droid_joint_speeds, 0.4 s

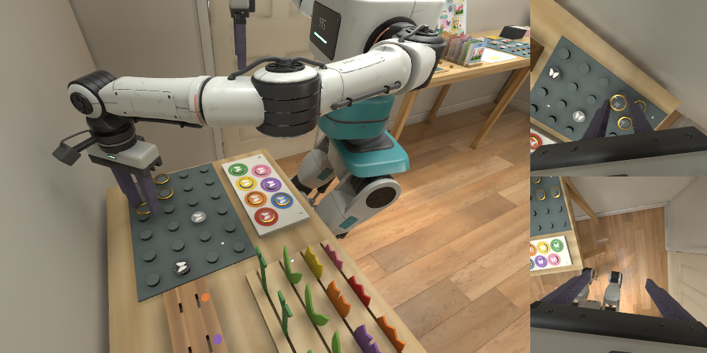R joints 116 40 -88 117 -64 97 -101, 348 -135 1030, 0 0 -100, 0 -100 0, 128. L joints 91 32 -98 58 -85 84 -92, 601 279 847, 0 0 -100, 89 -47 0, 40. Torso joints 309. Base. Camera 398 703 1285, -12 -74 -67, -99 14 2

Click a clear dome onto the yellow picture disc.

[0.00, 0.00, 0.00, 0.00, 0.00, 0.00, 0.00, 0.00, 0.16, 0.51, -0.11, 1.18, -0.04, -0.05, 0.66, 0.77, 0.000, 0.000, 0.000, 0.000]
